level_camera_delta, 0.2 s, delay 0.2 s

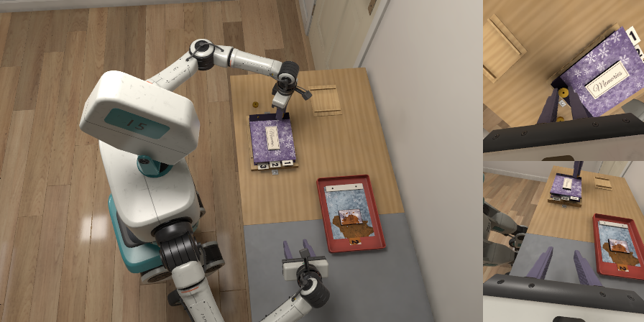R 192 1285 296, -6 74 67, 100 0 9, 54. L 172 1328 827, 0 100 0, -44 0 -90, 25. Base. Camera 2193, 1 91 42, 100 -1 0

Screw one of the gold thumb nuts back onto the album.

R500500500 L500500500500600500475 B500500500
